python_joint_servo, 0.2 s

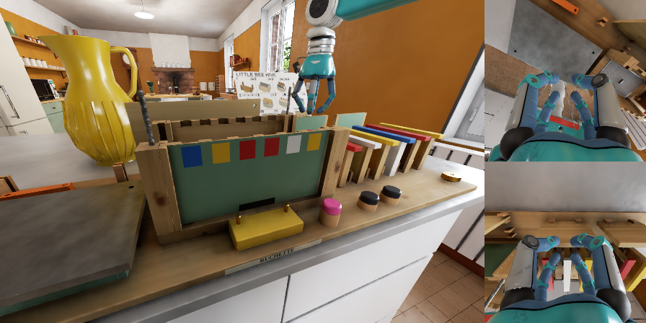R joints 91 57 -86 63 -76 86 -23, 580 -352 145, 0 0 -100, -68 -74 0, 28, tips 0 -20 122, 19 0 122, 0 21 122, -20 0 122. L joints 102 57 -70 106 -68 96 59, 409 168 259, 1 0 -100, 97 -22 1, 30, tips 0 22 123, 22 0 123, 0 -22 123, -22 0 123. Torso joints 481. Base. Head -17 24. Camera 165 -27 209, 87 -27 -41, -30 -96 0
right.servo_j([1.586, 0.987, -1.509, 1.101, -1.328, 1.502, -0.410])
right.gripper.move(0.028)
right.move_thumb(0.000, -0.020, 0.122)
right.move_index(0.019, 0.000, 0.122)
right.move_middle(0.000, 0.021, 0.122)
right.move_ring(-0.020, 0.000, 0.122)
left.servo_j([1.776, 1.003, -1.230, 1.851, -1.195, 1.684, 1.035])
left.gripper.move(0.030)
left.move_thumb(0.000, 0.022, 0.123)
left.move_index(0.022, 0.000, 0.123)
left.move_middle(0.000, -0.022, 0.123)
left.move_ring(-0.022, 0.000, 0.123)
torso.move(0.481)
base.move(0.000, 0.000, 0.000)
head.move(-0.300, 0.419)

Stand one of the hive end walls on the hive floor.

right.servo_j([1.551, 0.982, -1.514, 1.110, -1.340, 1.464, -0.396])
right.gripper.move(0.016)
right.move_thumb(0.000, -0.013, 0.119)
right.move_index(0.008, 0.000, 0.118)
right.move_middle(0.000, 0.011, 0.118)
right.move_ring(-0.009, 0.000, 0.118)
base.move(0.000, 0.000, 0.001)
head.move(-0.298, 0.419)
